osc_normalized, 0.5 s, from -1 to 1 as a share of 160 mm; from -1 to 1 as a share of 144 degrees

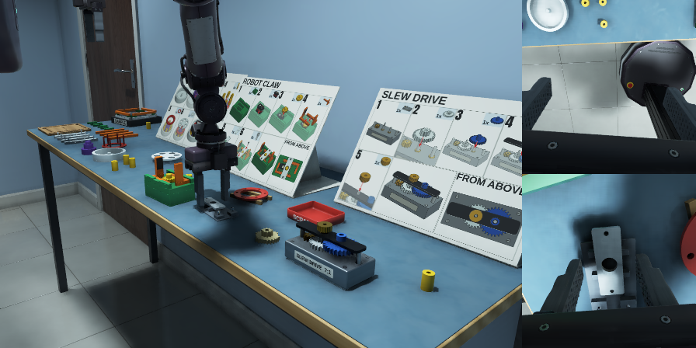R 487 -54 29, 0 -1 -100, 100 4 0, 51. L 348 376 382, 0 0 -100, 0 -100 0, 110. Base. Camera 82 -943 375, 49 82 -29, 86 -51 0

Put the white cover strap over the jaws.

[-0.004, -0.001, -0.018, -0.001, 0.001, 0.001, 0.99, 0.000, 0.000, 0.000, 0.000, 0.000, 0.000, -1.00, 0.000, 0.000, 0.000]
